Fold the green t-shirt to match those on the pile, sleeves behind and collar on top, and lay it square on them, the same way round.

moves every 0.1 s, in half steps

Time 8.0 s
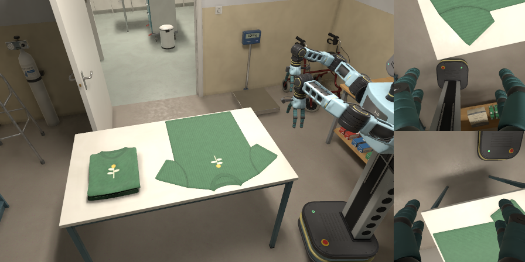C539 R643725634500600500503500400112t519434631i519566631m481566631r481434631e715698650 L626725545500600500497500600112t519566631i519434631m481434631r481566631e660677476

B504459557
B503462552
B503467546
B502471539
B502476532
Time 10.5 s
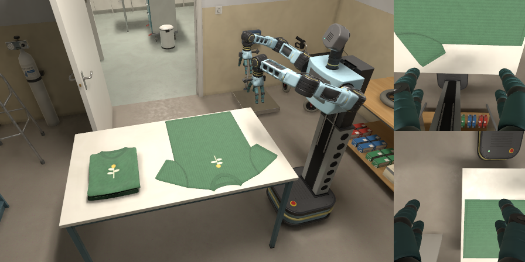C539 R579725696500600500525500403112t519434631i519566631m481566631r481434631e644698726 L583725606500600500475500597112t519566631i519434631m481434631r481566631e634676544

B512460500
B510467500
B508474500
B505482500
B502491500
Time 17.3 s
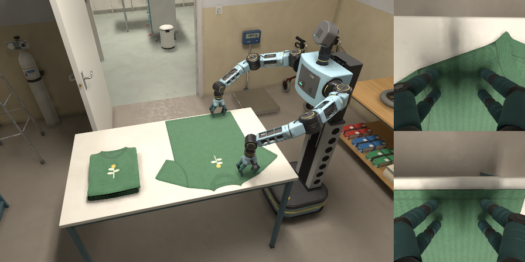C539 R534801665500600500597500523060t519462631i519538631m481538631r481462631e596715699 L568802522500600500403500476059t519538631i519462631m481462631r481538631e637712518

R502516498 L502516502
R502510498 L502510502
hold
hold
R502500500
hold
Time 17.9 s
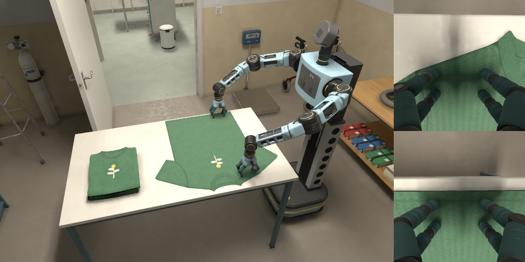C539 R534803665500600500597500523060t519462631i519538631m481538631r481462631e596717697 L568803522500600500403500476060t519538631i519462631m481462631r481538631e637713519

Ri500501500 Lm500499500
Rm500501500 Lt500501500
R502502500 L502504500r500501500
R502504500r500499500 L502506500
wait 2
R502504500
Li500499500
hold
Ri500501500r500499500
Rt500502500i500498500m500498500r500502500 Lt500497501i500502500m500502500r500498500
Rt500505500i500493500m500493500r500507500 Lt500495500i500507500m500507500r500493500
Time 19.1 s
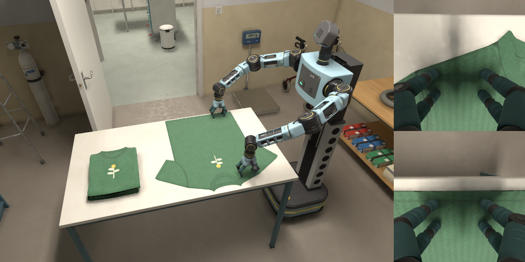C539 R534803665500600500597500523059t519463631i519537631m481538631r481463631e596717697 L568803522500600500403500477059t519537631i519463631m481462631r481537631e637714520

R502502500t500510499i500485498m500485498r500516498 Lt500489499i500516498m500516498r500484498
Rt500518497i500473494m500473494r500527494 L504504501t500481496i500528493m500528494r500472494
Rt500521495i500469491m500469491r500531491 Lt500478494i500531490m500532490r500468490
Rt500517496i500478493m500478493r500522493 Lt500483496i500522493m500523493r500477493
Rt500508499i500492499m500491499r500508499 Lt500492500i500507499m500508499r500492499
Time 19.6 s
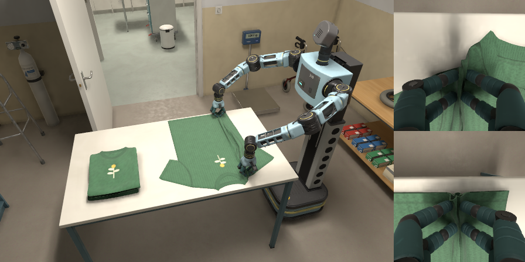C539 R534804665500600500597500523006t519485627i519507624m481509625r481491625e596717697 L568804522500600500403500477006t519515627i519493624m481490625r481510625e637714520

Rt500502502i500502504m500501503r500499503 Lt500499503i500497504m500500503r500500503
Rt500499502i500505504m500503503r500497503 Lt500501502i500495504m500498503r500502503
Ri500504503m500503502 Lt500500501
Rt500497501i500505502m500505502r500495502 Lt500502501i500496502m500496502r500504501
Rt500492502i500511503m500510503r500490503 L502502500t500508501i500490502m500490502r500510502
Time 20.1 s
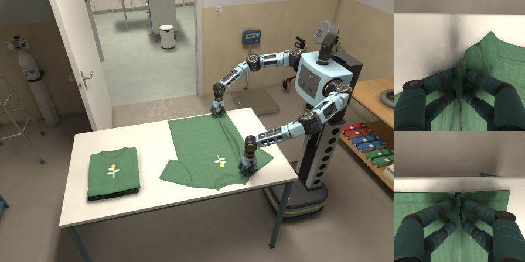C539 R534803665500600500597500523013t519484629i519513629m481513629r481487629e596717697 L568803522500600500403499477012t518515629i519487629m481487629r481513629e637713519

Rt500488502i500515503m500515503r500485503 Lt500512502i500485503m500485503r500515503
Rt500489502i500515502m500514502r500485502 Lt500512502i500486502m500485502r500515502
Rt500491501i500513501m500512501r500487501 Lt500510501m500487502r500514502
Rt500494500i500510500m500509500r500490500 Lt500507500i500494500m500489501r500511501
Rm500507500r500492500 Lt500505500i500496500m500491501r500509501
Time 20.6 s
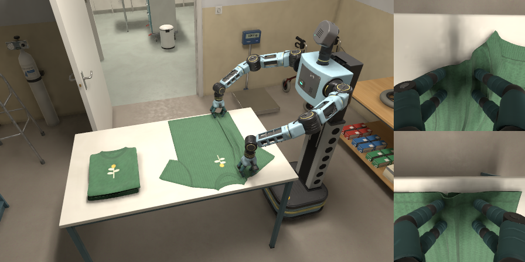C539 R534803665500600500597500523043t519471631i519529631m481529631r481471631e596717697 L568803522499600500403499476042t518530631i519472631m481472631r481528631e637713520

Rt500501500i500501500m500501500r500498500 Lt500499500i500500501m500497501r500502501
Rt500506499i500491499m500491499r500509499 Lt500494499i500509498m500508499r500492499
Rt500515496i500477494m500477494r500523494 Lt500485497i500522494m500522494r500478494
Rt500522493i500466487m500466487r500534487 Lt500479493i500532487m500533487r500467487
Rt500520493i500471488m500471488r500529488 Lt500482494i500526489m500527489r500473489
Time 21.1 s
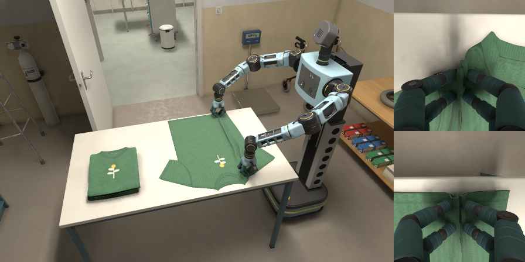C539 R534804665500600500597500523005t519487627i519507625m481509625r481491625e596717697 L568804522500600500403500477005t518514627i519493625m481491625r481509626e637714520

Rt500509498i500488496m500487496r500513496 Lt500492499i500511497m500512497r500488497
Rt500503501i500499501m500496500r500504500 Lt500498502i500501502m500504501r500496501
Rt500500502i500503503m500500502r500501502 Lt500501502i500498503m500500502r500500502
Rr500500501 Lt500500501
Rt500498501i500504502m500502501r500498501 Lt500501501i500497502m500498501r500501501
Rt500495502i500508503m500507502r500493503 Lt500505501i500492502m500493502r500507502
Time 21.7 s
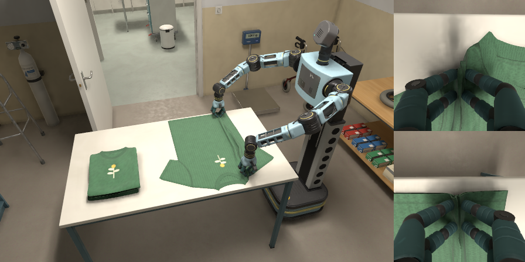C539 R534804665500600500597500523008t519486629i519510628m481511628r481490628e596717697 L568803522500600500403499476008t518514629i519491628m481490628r481511628e637714520

Rt500491502i500512503m500512503r500488503 Lt500508502i500487503m500488503r500511503
Rt500491502i500511503m500512503r500488503 Lt500508502i500488502m500488503r500512502
Rt500492501i500510502m500510502r500489502 Lt500507502m500489502r500511502
Rt500494501i500508501m500508501r500491501 Lt500506501m500491502r500510502
Ri500506501m500506501r500493501 Lm500492501r500508501
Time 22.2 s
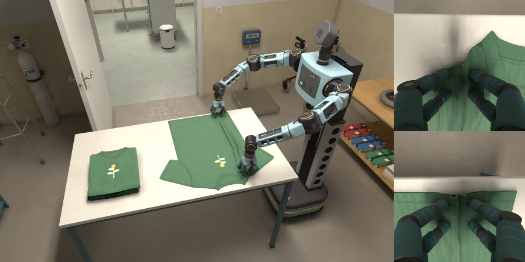C539 R534803665500600500597500523031t519476631i519523631m481523631r481477631e596717697 L568803522499600500403499476029t518523631i519478631m481478630r481522631e637713520

Rt500501501i500501501m500501501r500499501 Lt500500501i500501500m500498501r500502501
Rt500505498i500492498m500492498r500508498 Lt500495499i500507499m500506499r500494499
Rt500513496i500480494m500480494r500520494 Lt500488496i500516495m500516495r500483495
Rt500519493i500471488m500471488r500529488 Lt500483494i500523491m500525491r500475491
Rt500514495i500479491m500479491r500521491 Lt500488496i500517493m500518493r500482493
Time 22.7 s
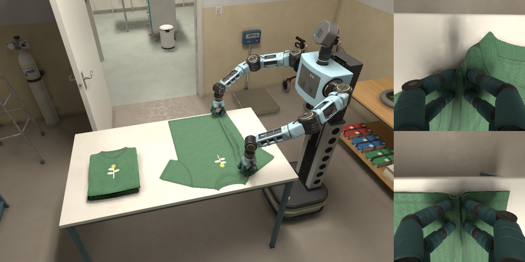C539 R534804665500600500597500523006t519487628i519509627m481509627r481491627e596717697 L568804522500600500403500477008t518514628i519490627m481489627r481511627e637714520

Rt500506499i500491497m500491497r500509497 Lt500495500i500506499m500507499r500493499
Rt500503500i500497500m500495499r500505499 Lt500498501i500502500m500503500r500497500
Rt500501501i500499501m500497500r500503500 Lt500499501i500500501m500501501r500499501
Rt500502500r500503500 Lt500498500i500501500m500502500r500498500
Rt500504499i500495498m500494498r500506498 Li500502500m500503500r500497500
Rt500506498i500493497m500492497r500508497 Lt500496500i500505499m500505499r500495499
Rt500513495i500483491m500481491r500518491 Lt500489496i500515493m500515493r500485493
Rt500519490i500473483m500472482r500528483 Lt500481490i500526484m500527484r500474484
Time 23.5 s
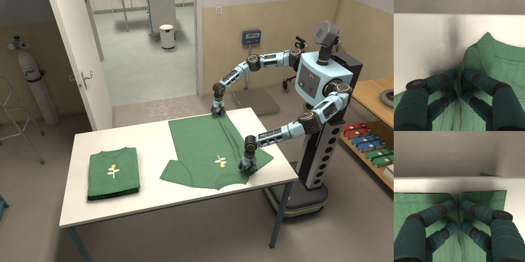C539 R534804665500600500597500523003t518489629i519508628m481508628r481491628e596717697 L568803522499600500403499477003t518511629i519491629m481490629r481509629e637713520

Rt500519490i500473483m500472482r500528482 Lt500479489i500529481m500530481r500470481
Rt500519490m500471482r500529482 Li500529481
Ri500473483
hold
Rm500471481
Ri500473482
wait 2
R504492501 L504492501
R504480501 L504482501
R504464501 L506466501
R506448501500500502500 L506450501500500502500
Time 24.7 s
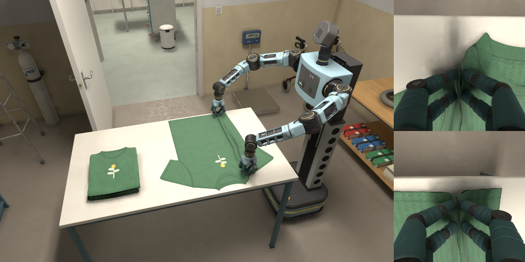C539 R534800665500600500597500523002t518489629i519507628m481508629r481491628e596716699 L568800522500600499403500477002t518510629i519492629m481491629r481509629e637712518

R508436503e501464524 L508436501499500504500e514456482
R510426503498500504500e502460529 L510426501
R510420503 L510418499499500504500
R510416503499500504500 L510416501
R508414503499500504500 L508414501499500504500
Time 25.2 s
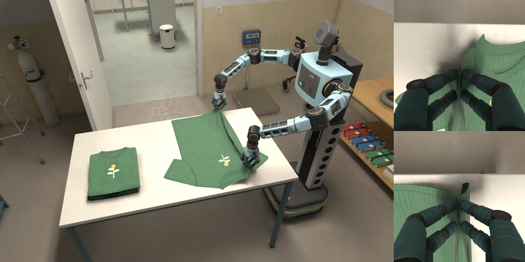C539 R535785665497600499597503523002t518489629i519507628m481508629r481491629e598708706 L569785522497600499403497477002t518510629i519492628m481491629r481509629e642702513

R507418505 L508418501
R507426505500500502500 L508424501
R506434503 L508434499500500502500
R506446501500500502500 L506446499
R506460501 L504460499
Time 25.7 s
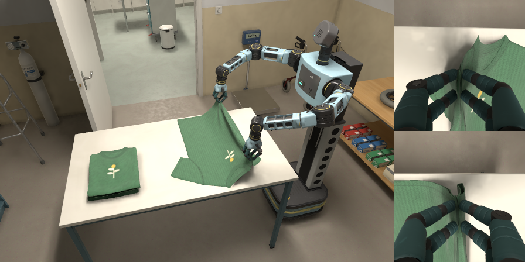C539 R536771666495600499597505524002t518489629i519507628m481508629r481491629e600702711 L570771522495600499403495476002t518510629i519492628m481491629r481509629e646695509

R504476501 L504476501
hold
R502496500
L502498500
hold
hold
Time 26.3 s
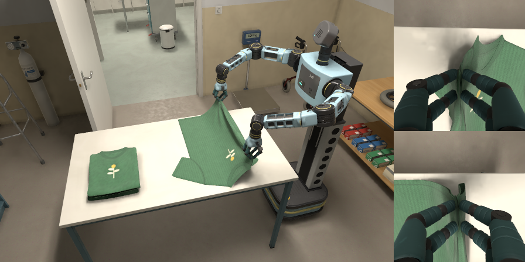C539 R536769666495600499597505524002t518489629i519507628m481508629r481491629e600701711 L570769522495600499403495476002t518510629i519492628m481491629r481509629e646694509

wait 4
R504492501 L504494501
R506486501498500502500 L506488501500500502500
R506478501498500504500e505488507 L506478501499500504500
R508470503e507482509 L508470501
R510462503499500506500 L510462503499502506500
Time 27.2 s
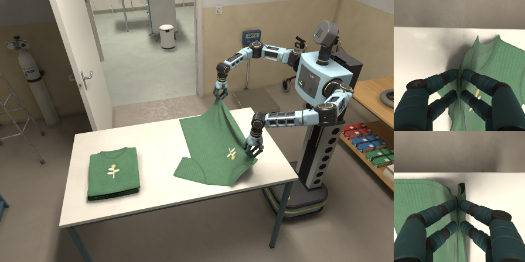C539 R537766666493600498597507524002t518489629i519507628m481508629r481491629e601699713 L571766522493600498403493476002t518510629i519492628m481491629r481509629e648693508

R512454503499500506500 L512454502497502508500
R514446504499500508500 L516446504497500508500
R518440504497500510500 L518440504497500510500i500529481
R520432505497500512500 L520432505499500510500
R523426507497500512500t500520490r500529481 L522426505498500512500t500480489
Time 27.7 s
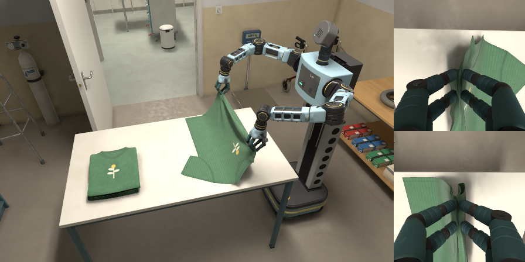C539 R539754666487599496596514523002t518489629i519507628m481508629r481491629e605696718 L574754523487599497404486477002t518510629i519492628m481491629r481509629e654689505

R524420505496500514500 L526420505498500512500e538468487
R527416507498500514500 L528416506496500514500r500470480e540470487
R529412508496500514500 L530412506496500516500
R531408508496500516500 L531408508496500516500
R533404508496500518500 L533406508496500518500
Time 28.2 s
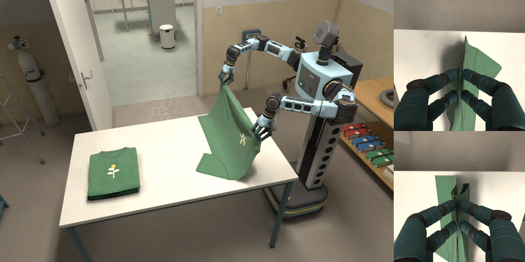C539 R544737668476597494594525523002t518489629i519507628m481508629r481491629e611692724 L579737524476597494406475477002t518510629i519492628m481491629r481509629e663683501

R535402509496500518500 L535402509496500518500
R539400509496500518500e533480526 L539402509496500518500
R541400509495500520500 L541400509495500520500
R543402510495500520500 L543402510495500520500
R543402510495500522500 L543402510495500522500
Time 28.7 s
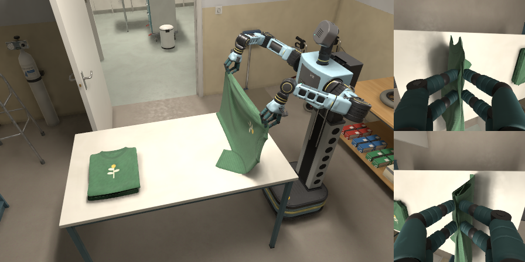C539 R552716670463592491590538522002t518489629i519506628m481508629r481491629e618689730 L586717526463592491410462478002t518510629i519492628m481492629r481510629e674681499

R545404512495500522500 L545404510493500521500
R547406512495500522500 L547406512493500521500
R549408512495500522500r500530480 L549408512493500521500
R549410512493500521500 L549410512495500520500e536492499
R549414512494500519500 L549414510495500520500e536490501
